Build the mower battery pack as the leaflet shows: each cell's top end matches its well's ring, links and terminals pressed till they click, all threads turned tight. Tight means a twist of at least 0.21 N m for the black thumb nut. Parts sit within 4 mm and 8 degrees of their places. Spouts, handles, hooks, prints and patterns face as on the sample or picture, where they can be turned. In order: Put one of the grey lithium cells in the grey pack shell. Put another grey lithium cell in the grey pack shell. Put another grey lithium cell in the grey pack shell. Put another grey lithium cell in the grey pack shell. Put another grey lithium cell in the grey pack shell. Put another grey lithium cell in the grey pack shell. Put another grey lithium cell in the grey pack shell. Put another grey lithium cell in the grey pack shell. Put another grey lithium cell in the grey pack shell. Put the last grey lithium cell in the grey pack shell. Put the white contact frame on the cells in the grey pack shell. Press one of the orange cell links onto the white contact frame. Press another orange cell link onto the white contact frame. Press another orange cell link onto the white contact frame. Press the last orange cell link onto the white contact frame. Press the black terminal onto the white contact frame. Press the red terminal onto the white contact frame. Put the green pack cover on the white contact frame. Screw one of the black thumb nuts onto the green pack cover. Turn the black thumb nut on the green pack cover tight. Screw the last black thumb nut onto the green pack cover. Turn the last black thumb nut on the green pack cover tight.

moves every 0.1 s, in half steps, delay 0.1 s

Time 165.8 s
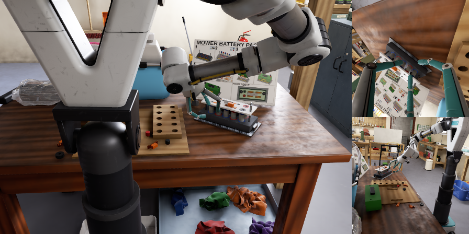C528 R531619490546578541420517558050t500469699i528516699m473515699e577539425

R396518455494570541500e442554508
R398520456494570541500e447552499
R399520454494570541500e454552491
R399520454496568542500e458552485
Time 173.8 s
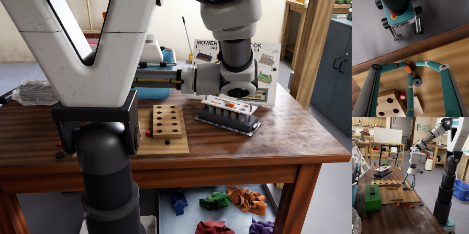C528 R459641460506600501431504573030t500480700i521512699m482511700e541563429

Rt500497499i504502500m498502500
Rt500492500i508504501m495503500
Rt500494500i510505501m496502500
Ri511505502
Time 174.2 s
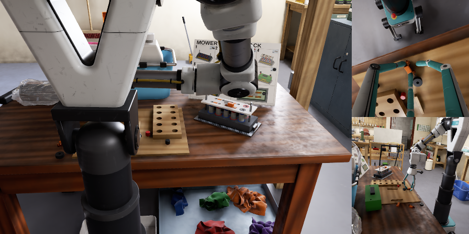C528 R460641460506600501431504573036t500476700i522513698m479513700e541563429

Ri511505502
Ri510505502
hold
R497500498i509505503
hold
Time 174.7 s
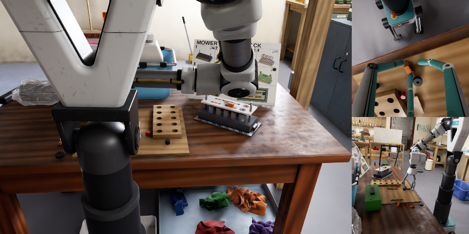C528 R460641460506600501431504573045t500472700i528516698m477514700e541563429

R497492498
R497476498i508505502
R500466500498500508500
R506462501494500522500i499500500
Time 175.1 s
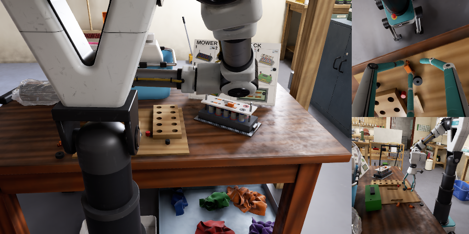C528 R460639460506600501431504573050t500472700i535520701m477514700e541562430

R517470503490500541500i493496499
R521480503484500558500i491495499
R525486505482500570500i492495499
R526492506480500577500i495497499
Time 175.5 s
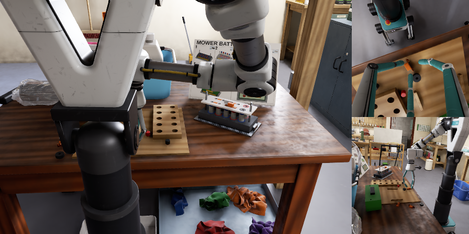C528 R461635460484599494432493573045t500472700i528516700m476514700e552561426

R525494508479500578500
R525498508479500578500
R521498508480500577500
R518502508483502571500
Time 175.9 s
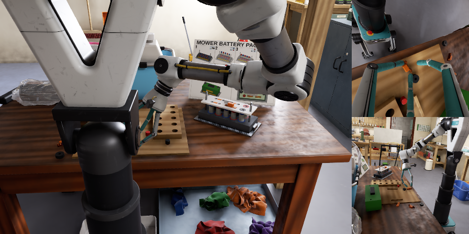C528 R462633460445581483438474574042t500472700i524514699m476514700e569558414

R512506507487502557500
R509512505491502539500
R504514500
R501510498498500511500
